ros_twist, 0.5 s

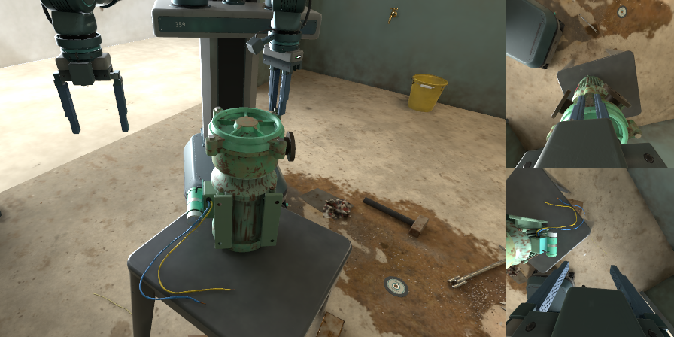R 722 -372 801, 0 0 -100, 0 -100 0, 80. L 659 8 801, -1 0 -100, 83 56 -1, 18. Camera 1332 -195 1106, -80 18 -57, 19 98 5

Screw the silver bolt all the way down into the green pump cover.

right_twist: {linear: {x: 0.000, y: 0.000, z: 0.000}, angular: {x: 0.00, y: 0.00, z: 0.00}}
right_gripper: {position: 0.080}
left_twist: {linear: {x: 0.001, y: 0.000, z: 0.000}, angular: {x: 0.00, y: 0.00, z: 0.01}}
left_gripper: {position: 0.000}
